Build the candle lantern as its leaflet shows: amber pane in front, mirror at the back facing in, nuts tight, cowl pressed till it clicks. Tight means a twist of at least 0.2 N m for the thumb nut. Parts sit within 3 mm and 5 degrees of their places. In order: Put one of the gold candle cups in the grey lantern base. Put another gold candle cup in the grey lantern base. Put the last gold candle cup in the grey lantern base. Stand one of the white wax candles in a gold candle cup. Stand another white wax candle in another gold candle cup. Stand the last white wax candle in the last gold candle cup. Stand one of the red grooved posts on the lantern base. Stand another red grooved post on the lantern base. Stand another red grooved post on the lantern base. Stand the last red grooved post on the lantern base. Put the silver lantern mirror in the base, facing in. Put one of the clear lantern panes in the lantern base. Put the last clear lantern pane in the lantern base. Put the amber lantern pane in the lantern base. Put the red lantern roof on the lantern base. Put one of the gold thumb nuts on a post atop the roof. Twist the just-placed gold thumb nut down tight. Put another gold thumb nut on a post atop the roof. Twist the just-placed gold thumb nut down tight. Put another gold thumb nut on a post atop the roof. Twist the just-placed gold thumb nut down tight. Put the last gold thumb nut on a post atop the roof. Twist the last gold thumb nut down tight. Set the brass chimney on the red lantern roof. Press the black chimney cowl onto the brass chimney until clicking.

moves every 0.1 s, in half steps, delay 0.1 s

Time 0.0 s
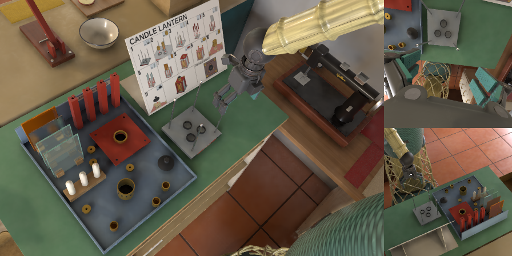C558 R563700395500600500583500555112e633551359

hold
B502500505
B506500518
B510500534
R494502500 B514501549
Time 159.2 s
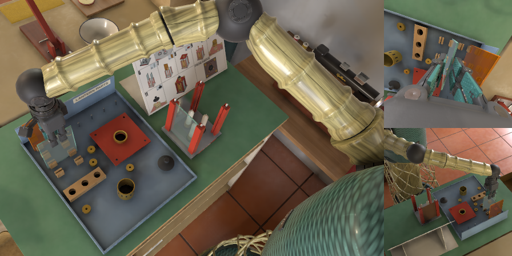C558 R435728368500600501432499573018e543625399

R500516498
hold
hold
R500500500500500502482
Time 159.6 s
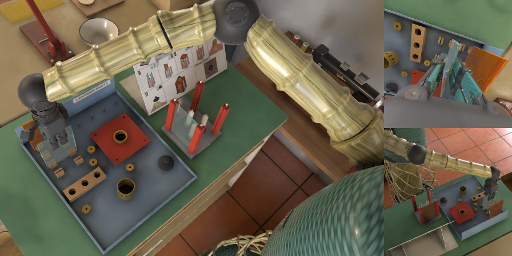C558 R435731368500600501432499573018e542627399

hold
hold
hold
R500496500
R500478498
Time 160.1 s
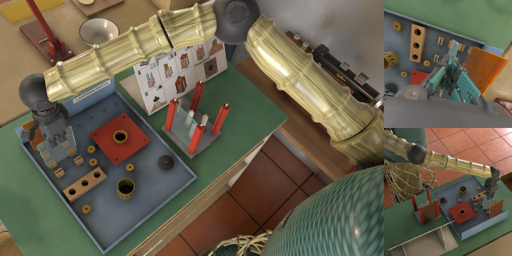C558 R435731368499600501432499573003e542627399

R502458499
R502452499
R500456500
R500474500
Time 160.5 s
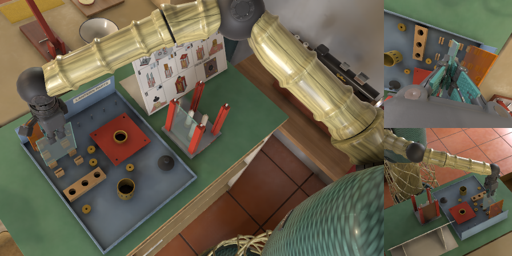C558 R435724368499600501432499573003e544622399

R500492500
hold
hold
R502470500e507490504
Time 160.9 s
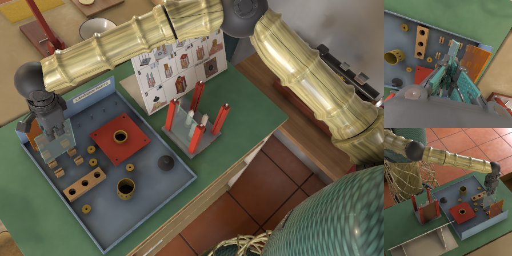C558 R435721368499600501432499573003e544621398

R508440502500502500500e515472506
R521418507500508500500e529452509
R536412511500514500500e542442514
R555420520500520500500e556436522
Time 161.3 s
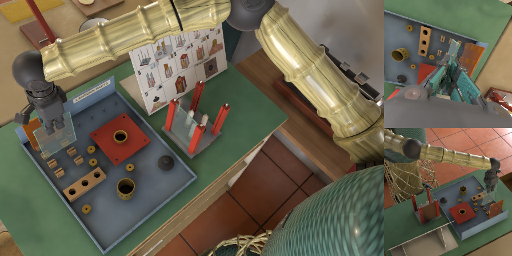C558 R437710369499600501434499575003e548615400

R569434528500524500500e567434531
R581450530500530500500e574438535
R591462533500534500500
R595472534498534500500
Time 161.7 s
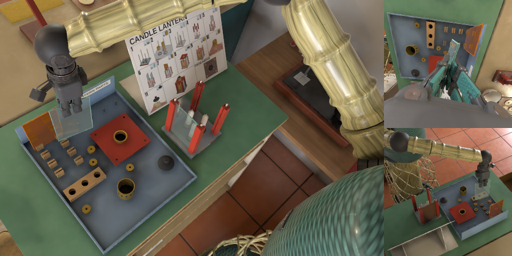C558 R451695375498600501449498586003e562600406

R594476536498534500500e583452533
R594478536498536500500e585456529
R594478536500536500500e587456524
R594478536500534500500e587458522
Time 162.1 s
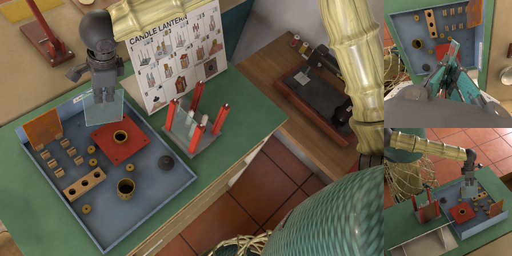C558 R474689384497600501476498597003e586586415

R595478534498534500500e590460518
R595478534498536500500e593464515
R594478536500536500500e594468513
R594476536500536500500
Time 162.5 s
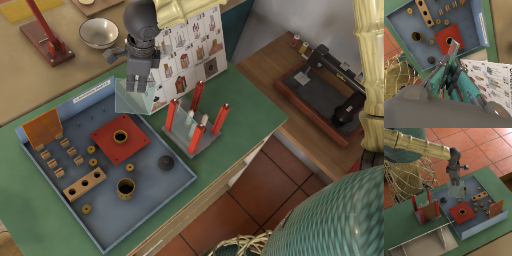C558 R492685390496600501499499600003e602579418

R594476536498536500500
R594478536498536500500e599478506
R594478536500534500500e601482507
R596478536500534500500
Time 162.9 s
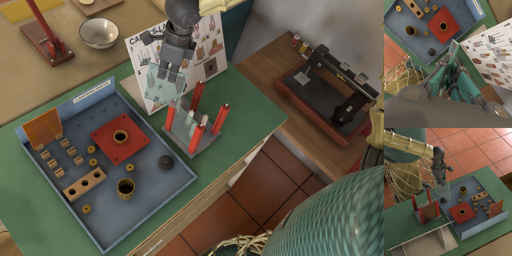C558 R513680399495600502527500596003e624573420

R594478536498536500500
R595478534498536500500e604494495
R594478536500536500500e606500495
R594484536500536502500
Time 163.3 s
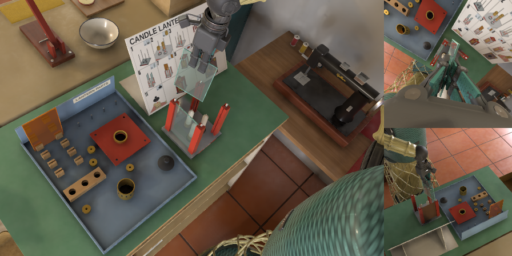C558 R534675407494600502551501586003e647571420

R589496532498532501500
R563522522498522500500
R532542514500514498500e515510506
R509538506
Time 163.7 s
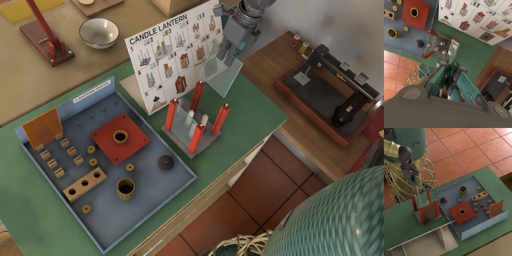C558 R552675414493600502569504573003e667572420

R500520500
R502506499
R502500499
hold
